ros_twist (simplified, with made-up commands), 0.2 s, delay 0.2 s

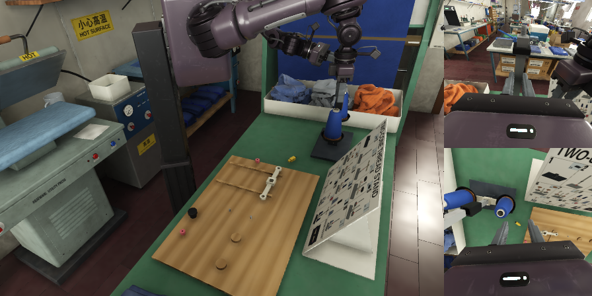R 504 -113 305, 0 -1 -100, -34 -94 1, 42. L 572 6 382, 79 -57 -23, -58 -81 0, 15. Base. Camera 12 -970 756, 6 82 -57, 99 -14 -9

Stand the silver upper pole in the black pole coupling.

right_twist: {linear: {x: 0.000, y: 0.000, z: 0.000}, angular: {x: 0.00, y: 0.00, z: 0.00}}
right_gripper: {position: 0.042}
left_twist: {linear: {x: -0.007, y: 0.004, z: -0.037}, angular: {x: 0.03, y: 0.01, z: -0.02}}
left_gripper: {position: 0.000}
cmd_vel: {linear: {x: 0.000, y: 0.000}, angular: {z: 0.00}}
